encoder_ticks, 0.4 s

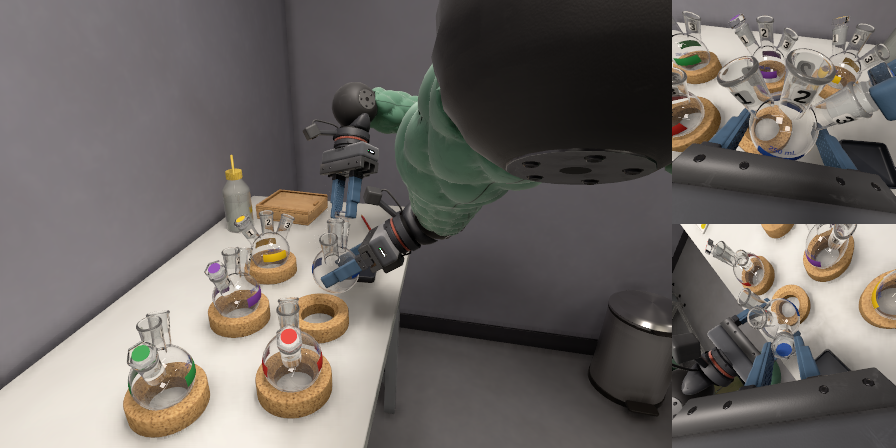R joints 66 43 -60 94 97 -80 -11, 841 -154 176, -2 55 -84, 83 -46 -32, 29. L joints 99 12 -121 103 34 -77 -72, 838 -85 94, 82 10 -56, 2 -99 -15, 85. Torso joints 654. Camera 664 521 463, 25 -88 -41, -96 -26 -3
2804,2532,1360,3119,3149,1136,1925,29,3175,2189,669,3222,2435,1172,1227,85,654

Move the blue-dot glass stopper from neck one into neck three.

2806,2534,1345,3122,3148,1155,2246,11,3177,2188,671,3225,2433,1171,1228,66,653
